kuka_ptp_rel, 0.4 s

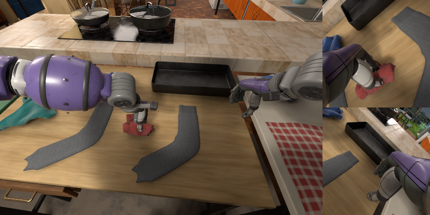R joints 120 76 -102 124 -121 55 -132, 479 -259 952, 0 0 -100, 98 19 0, 50, tips 15 15 124, 21 79 125, 4 80 125, -13 80 122. L joints 116 35 -113 109 61 -62 76, 472 75 851, -28 4 -96, -95 15 29, 16, tips 15 -30 125, 21 -59 125, 4 -62 126, -13 -56 122. Torso joints 426. Base. Head 0 49. Camera 167 0 1305, 66 0 -75, 0 -100 0

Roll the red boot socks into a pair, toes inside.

R: GRIP(49.6)
L: PTP_REL {A1 0.26, A2 -2.49, A3 1.61, A4 -6.53, A5 11.86, A6 -2.50, A7 -7.68}
L: GRIP(13.2)
